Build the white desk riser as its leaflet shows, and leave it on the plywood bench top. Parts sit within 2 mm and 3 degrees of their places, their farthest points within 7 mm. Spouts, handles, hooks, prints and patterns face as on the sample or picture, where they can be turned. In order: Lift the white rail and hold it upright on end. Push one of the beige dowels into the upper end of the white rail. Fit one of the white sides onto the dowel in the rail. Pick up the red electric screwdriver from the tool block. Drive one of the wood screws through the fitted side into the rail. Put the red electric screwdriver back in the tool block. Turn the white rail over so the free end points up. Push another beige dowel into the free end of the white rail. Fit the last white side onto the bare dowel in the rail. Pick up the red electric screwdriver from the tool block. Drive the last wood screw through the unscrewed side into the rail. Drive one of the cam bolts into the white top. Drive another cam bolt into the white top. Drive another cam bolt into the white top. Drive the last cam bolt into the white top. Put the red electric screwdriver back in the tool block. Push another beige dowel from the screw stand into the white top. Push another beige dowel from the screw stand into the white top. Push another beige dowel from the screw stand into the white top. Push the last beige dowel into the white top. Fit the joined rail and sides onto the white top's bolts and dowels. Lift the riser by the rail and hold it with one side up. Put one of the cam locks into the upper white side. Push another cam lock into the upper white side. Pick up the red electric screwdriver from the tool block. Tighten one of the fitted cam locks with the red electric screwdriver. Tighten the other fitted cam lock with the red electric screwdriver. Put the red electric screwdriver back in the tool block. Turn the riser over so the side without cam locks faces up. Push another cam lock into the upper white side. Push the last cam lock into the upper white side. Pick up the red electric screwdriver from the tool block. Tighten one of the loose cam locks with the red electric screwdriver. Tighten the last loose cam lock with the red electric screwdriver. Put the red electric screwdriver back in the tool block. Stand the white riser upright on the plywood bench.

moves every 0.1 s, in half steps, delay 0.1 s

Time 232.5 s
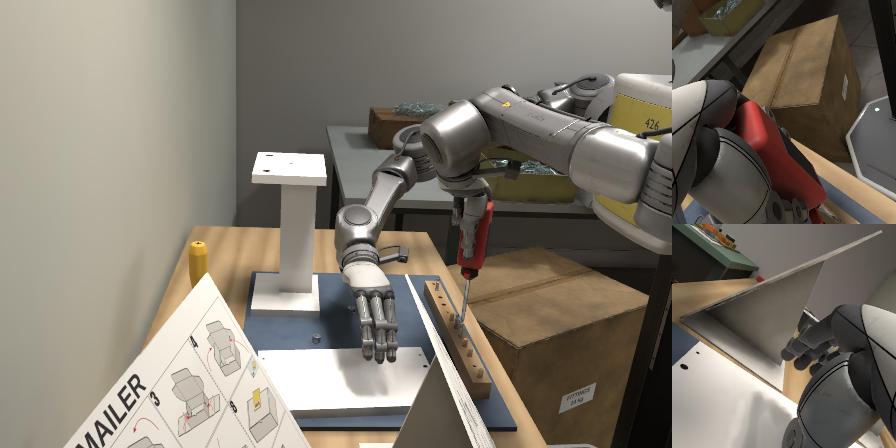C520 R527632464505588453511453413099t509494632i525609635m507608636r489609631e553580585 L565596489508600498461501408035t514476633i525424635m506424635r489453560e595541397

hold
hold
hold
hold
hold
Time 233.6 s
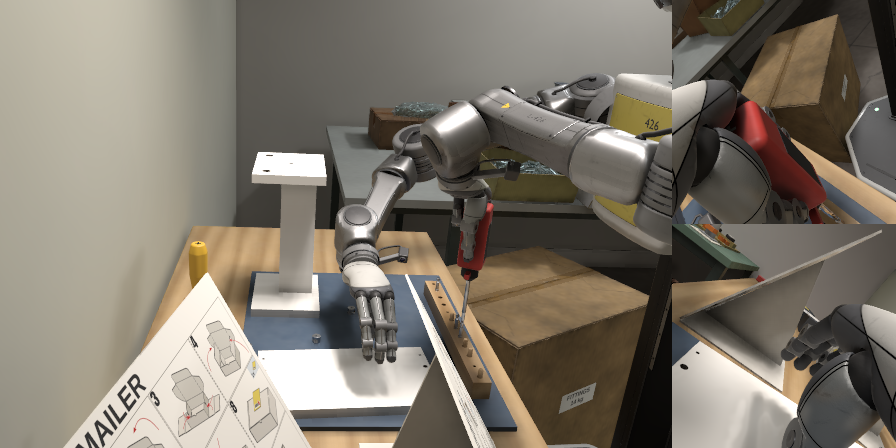C520 R527632464505588453511453413099t509494632i525609635m507608636r489609631e553580585 L565596489508600497461501408035t514476633i525424635m506424635r489453560e595541397

Lt511453478
L499498501t511453478
L499494501t511453478
L501488501t511453479
L501478501
L501474501t511453479m499526488
L499476501t511453478
L499484501t511453478
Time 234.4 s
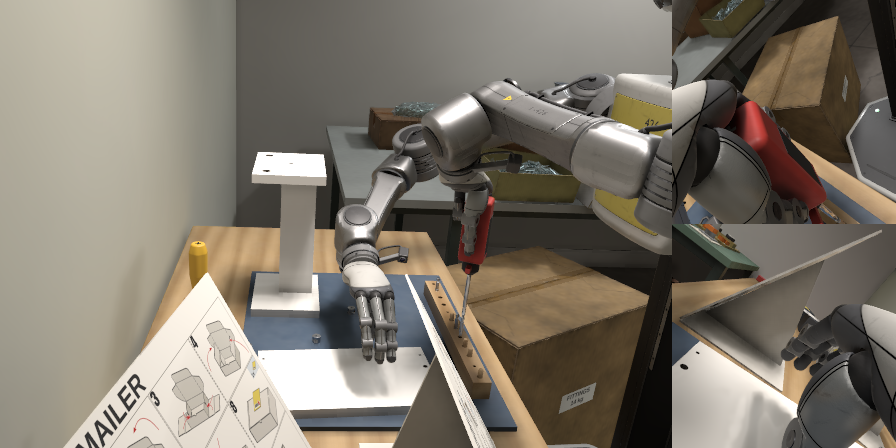C520 R527632464505588453511453413099t509494632i525609635m507608636r489609631e553580585 L565593489508600497461501408035t514476633i525424635m505424635r489453560e595540397

Lt511453478
Lt511453479
Lt511453479
Lt511453478
L501498499t511453478
L502500493506500500500t511453478
L502502479513500502500t511453478
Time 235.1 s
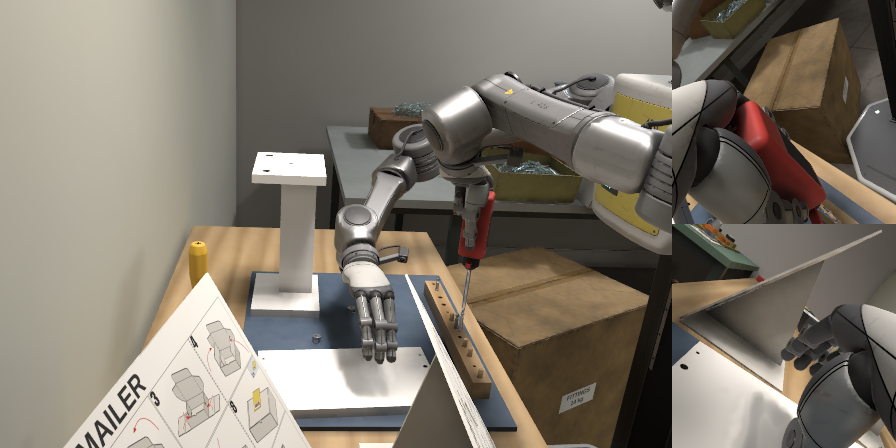C520 R527632464505588453511453413099t509494632i525609635m507608636r489609631e553580585 L565591489508600498461501408035t514476633i525424635m504424635r489453560e596539397

L504504463520500500500t511453478
L505506453524502502500t511453478e553520460
L505508451527502502500t511453479e559516460
L504506458524500502500
L502506470517500500500
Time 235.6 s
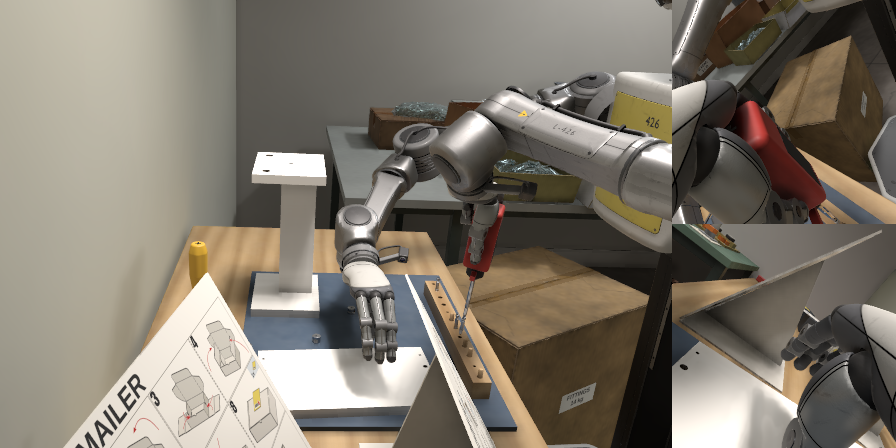C520 R527632464505588453511453413099t509493632i525609635m507608636r489609631e553580585 L566593478506598520460520411035t514476633i525424635m504424635r489453560e610544386

L502502484510500499500
L500500494
hold
hold
hold
L500500503
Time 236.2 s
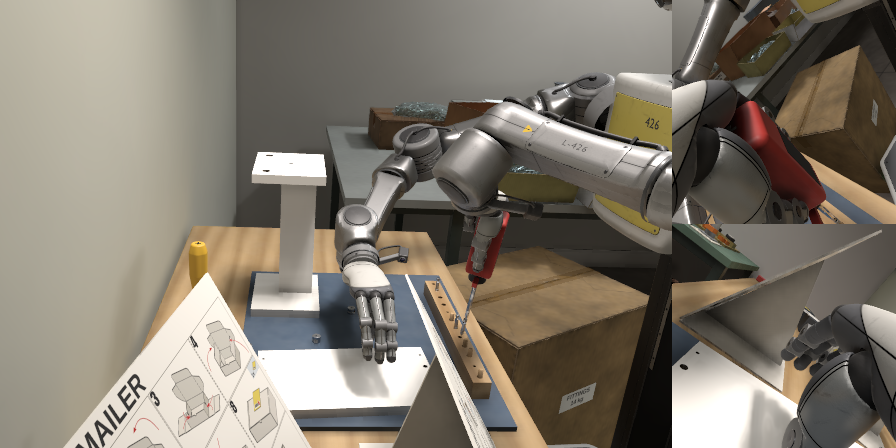C520 R527632464505588453511453413099t509493632i525609635m507608636r489609631e553580585 L566594476507597524460525412035t514476633i525424635m504424635r489453560e612545385

L500504503
L499508504
L499508504
L499506504501500501500
L500504503
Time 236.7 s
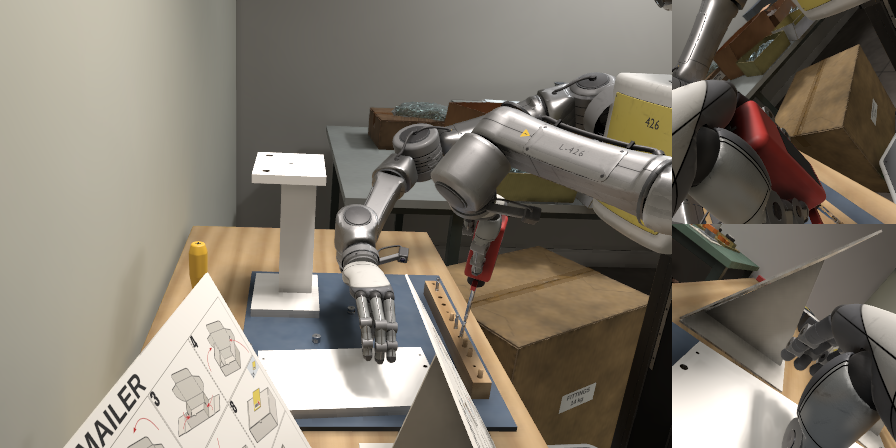C520 R527632464505588453511453413099t509493632i525609635m507608636r489609631e553580585 L566595477507597524460525412035t514476633i525424635m504424635r489453560e612546385

hold
hold
L501506504
L503504503
hold
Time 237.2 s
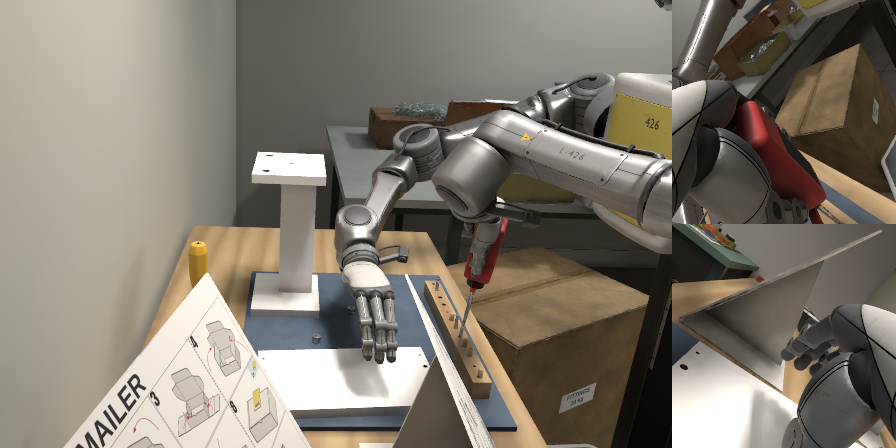C520 R527632464505588453511453413099t509493632i525609635m507608636r489609631e553580585 L566597477506597525460525412035t514476633i525424635m504424635r489453560e612547385

L500498500
hold
hold
hold
hold
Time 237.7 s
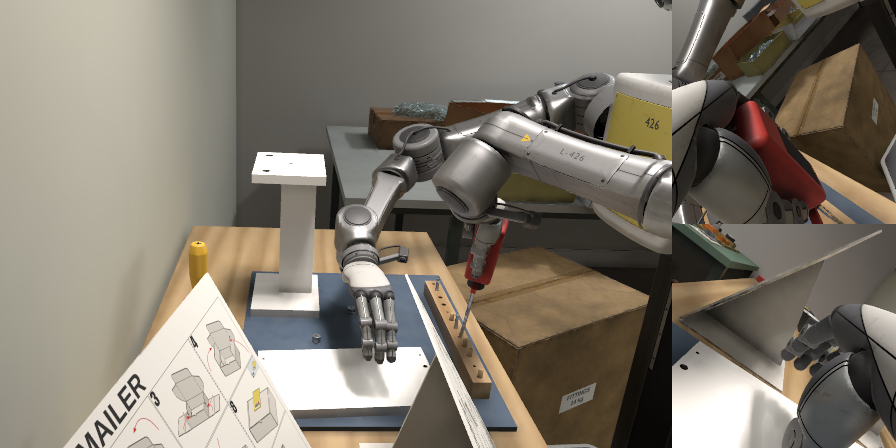C520 R527632464505588453511453413099t509493632i525609635m507608636r489609631e553580585 L566597477506597525460525412035t514476633i525424635m504424635r489453560e612547385

hold
L500496500
L500492500
hold
L499496501
